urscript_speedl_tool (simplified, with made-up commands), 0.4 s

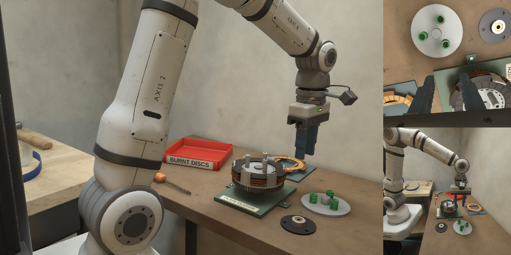R 275 257 738, 0 100 0, -73 0 -68, 35. Camera 384, 0 26 96, 100 -2 0

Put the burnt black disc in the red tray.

speedl(in_tool([-0.172, 0.027, -0.061, 0.00, -0.01, -1.10]), a=5)
rq_move(174)
